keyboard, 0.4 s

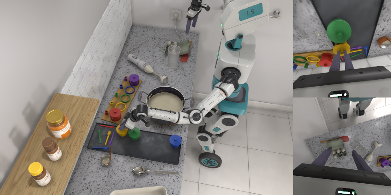R 309 1126 1568, -6 100 4, -58 0 -82, 85. L -163 1338 862, -50 85 15, -29 0 -96, 15. Base. Camera 2320, -1 77 63, 100 1 0

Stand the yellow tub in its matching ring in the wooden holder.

L> d5 r42 w17 q4 x15
